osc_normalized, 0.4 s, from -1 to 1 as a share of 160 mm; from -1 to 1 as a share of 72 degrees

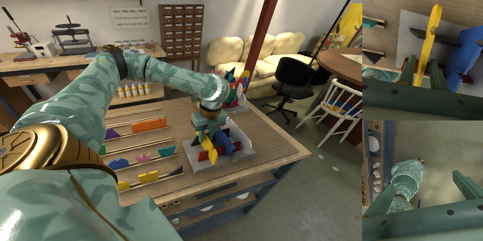R 354 -289 293, 0 0 -100, 0 -100 0, 110. L 434 254 121, 0 0 -100, 89 -45 0, 26. Base. Head 46 41. Camera 118 61 522, 52 54 -66, 72 -69 0

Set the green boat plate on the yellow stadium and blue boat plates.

[0.000, 0.000, 0.000, 0.000, 0.000, 0.000, -1.00, -0.014, 0.011, 0.279, 0.000, 0.000, 0.000, 0.52, 0.000, 0.000, 0.000, 0.000, 0.000]
